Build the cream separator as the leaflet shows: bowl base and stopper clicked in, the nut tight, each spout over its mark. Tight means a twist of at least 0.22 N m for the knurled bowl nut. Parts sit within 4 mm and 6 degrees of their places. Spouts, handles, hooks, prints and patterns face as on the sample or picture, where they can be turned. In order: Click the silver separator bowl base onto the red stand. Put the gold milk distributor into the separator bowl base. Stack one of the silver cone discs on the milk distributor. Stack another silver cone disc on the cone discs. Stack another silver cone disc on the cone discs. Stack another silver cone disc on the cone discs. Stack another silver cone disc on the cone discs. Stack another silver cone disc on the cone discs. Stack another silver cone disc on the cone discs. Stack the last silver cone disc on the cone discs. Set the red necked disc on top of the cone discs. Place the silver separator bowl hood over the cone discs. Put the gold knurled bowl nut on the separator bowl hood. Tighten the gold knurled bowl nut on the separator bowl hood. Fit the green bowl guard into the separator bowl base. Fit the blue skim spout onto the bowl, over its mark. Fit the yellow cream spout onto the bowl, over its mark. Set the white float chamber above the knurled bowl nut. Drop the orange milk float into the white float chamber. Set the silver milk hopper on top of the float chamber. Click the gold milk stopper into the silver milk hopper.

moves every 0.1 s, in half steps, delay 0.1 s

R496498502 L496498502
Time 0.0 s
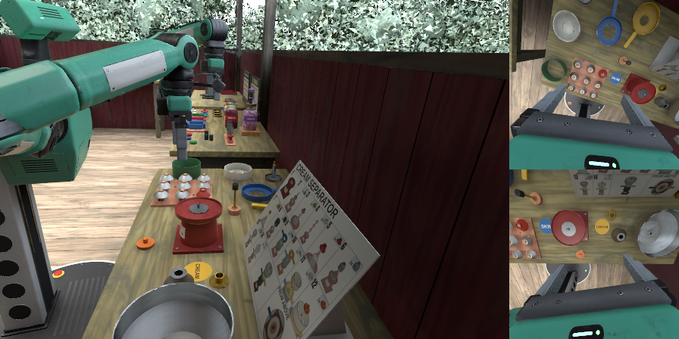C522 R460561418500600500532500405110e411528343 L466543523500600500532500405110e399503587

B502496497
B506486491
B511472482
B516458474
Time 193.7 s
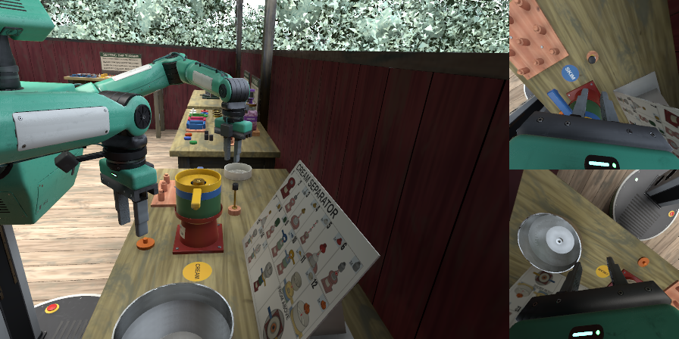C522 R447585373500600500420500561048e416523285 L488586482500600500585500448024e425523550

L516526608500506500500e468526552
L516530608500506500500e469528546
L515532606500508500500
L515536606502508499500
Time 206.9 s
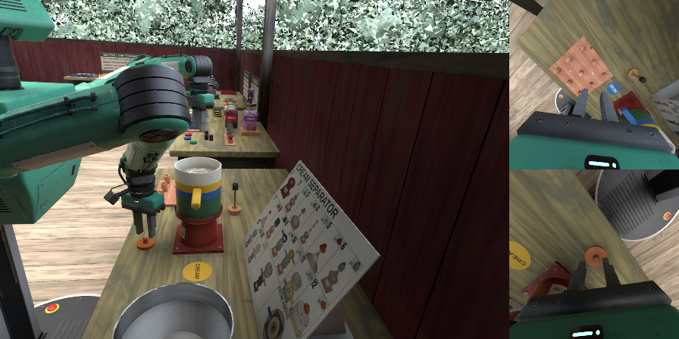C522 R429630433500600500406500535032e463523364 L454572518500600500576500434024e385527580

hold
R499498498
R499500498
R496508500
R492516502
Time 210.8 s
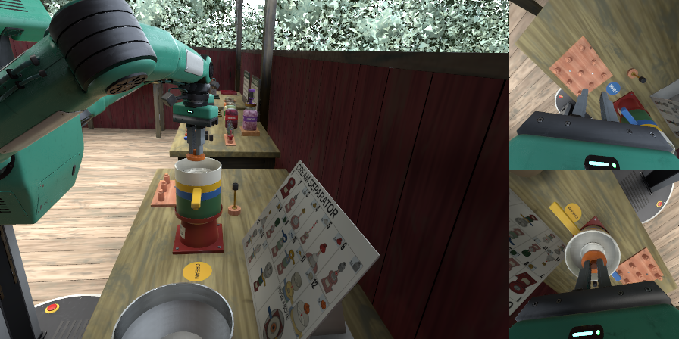C522 R465572445500600500406500535012e453504353 L454572518500600500576500435024e385527580

hold
hold
R499508498
R499520498
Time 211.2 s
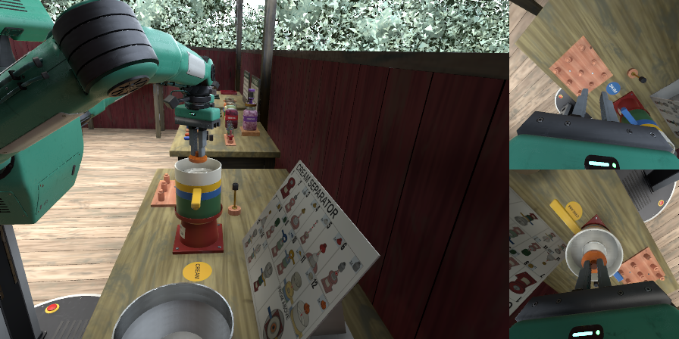C522 R466573445500600500406500535012e453505353 L454572518500600500576500435024e385527580

R497532499
R497538499
R499536498
R499528498
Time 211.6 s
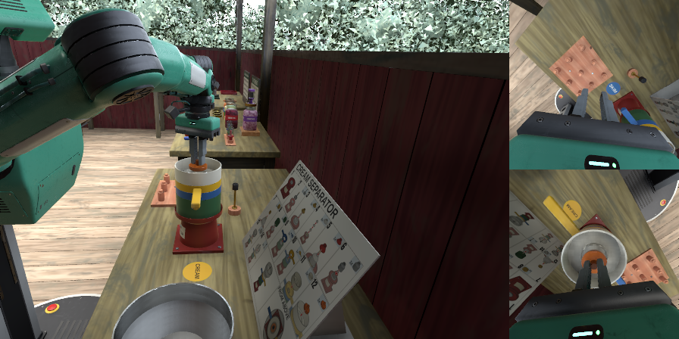C522 R466580445500600500406500535012e455508354 L454572518500600500576500435024e385527580

R498520496
R498512496
R499504498
hold
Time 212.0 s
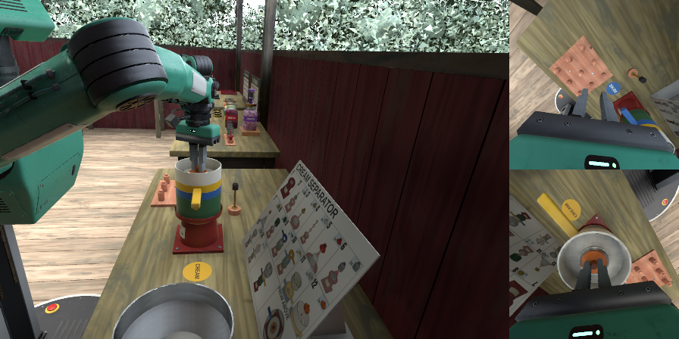C522 R466583445500600500406500535012e456509354 L454572518500600500576500435024e385527580

hold
hold
R498500496500500500520
hold
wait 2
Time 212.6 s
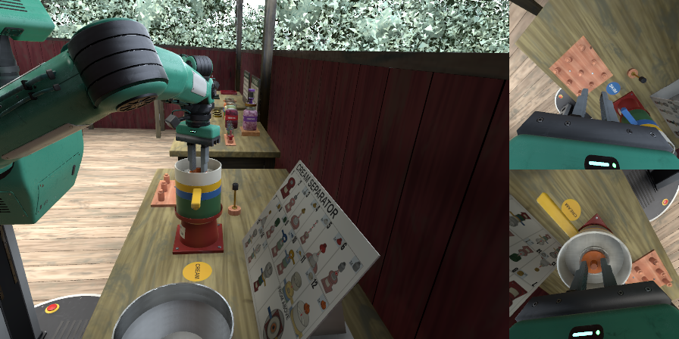C522 R466583445500600500406500535032e456510354 L454572518500600500576500435024e385527580

hold
hold
R497484499500500500497
R498470496
R497454490
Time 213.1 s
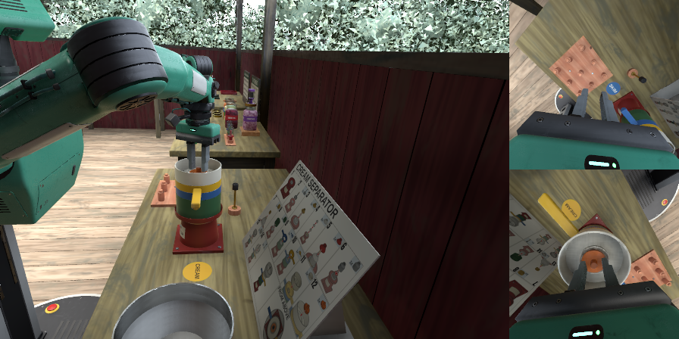C522 R466580445500600500406500535029e456509354 L454572518500600500576500435024e385527580

R494448479502502499500e485478478
R489456450e479480453
R486474422500504500500e477490427
R484496401500508500500e475504410
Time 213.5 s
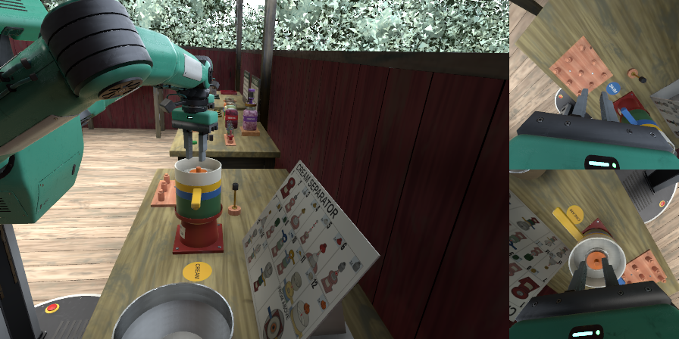C522 R464572433500600500407500537029e451505344 L454572518500600500576500435024e385527580

R483512394500510500500e474514403
R483526394498510501500e473522404
R483534394498510501500e469528406
R482540397500510500500e465532410
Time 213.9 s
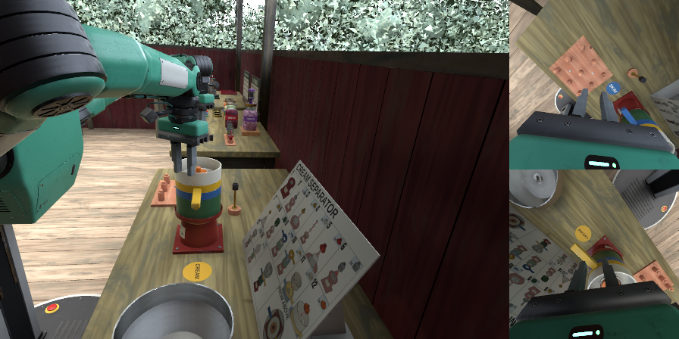C522 R461578412500600500410500544029e445508323 L454572518500600500576500435024e385527580

R483542399500510500500
R484546401500510500500
R485550402498510501500
R485554407498510501500
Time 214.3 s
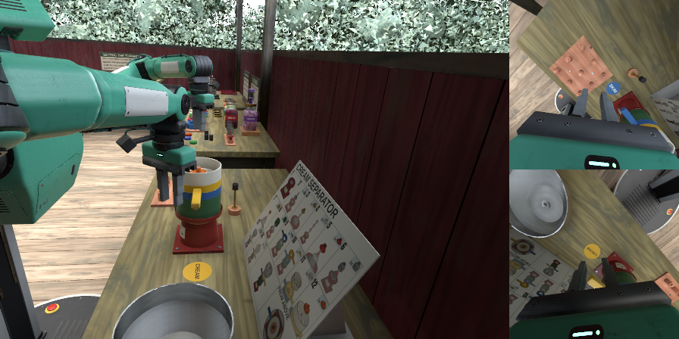C522 R458587394500600500413500550029e436517304 L454572518500600500576500435024e385527580

R483556408500510500500e448550426
R484558410500510500500
R485560411500510500500
R486564413498508501500
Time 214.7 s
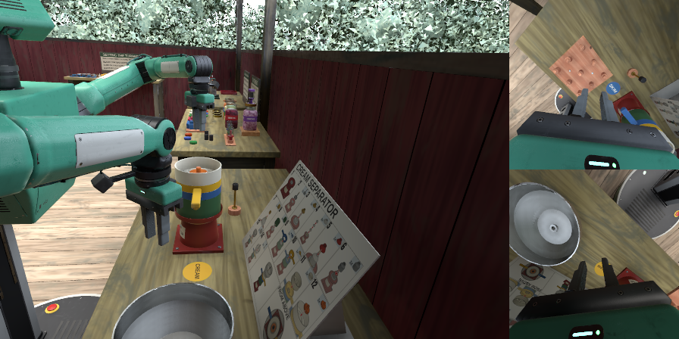C522 R455599375500600501417500556029e424529288 L454572518500600500576500435024e385527580

R488562421497506499500
R490550440
R492536462500502500500
R494522479
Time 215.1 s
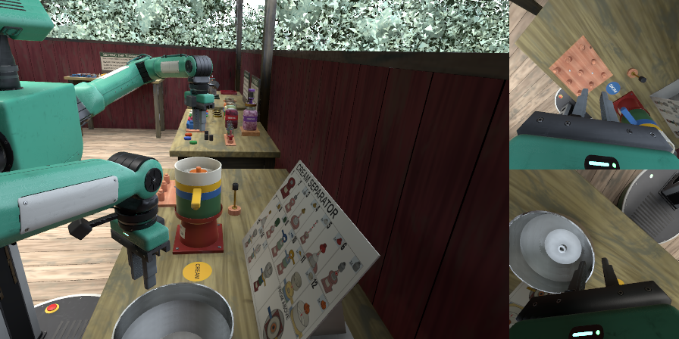C522 R453610362500600500419500558029e414540279 L454571518500600500576500435024e385527580

R496514488e492518493
Re502514499
hold
hold
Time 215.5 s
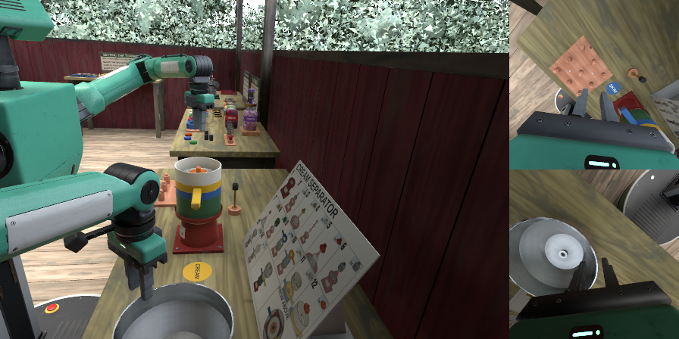C522 R453612361500600500419500558029e413542278 L454572518500600500576500435024e386527580

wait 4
R498498501
hold
hold
R494506505500500500497
R491516509500500500497
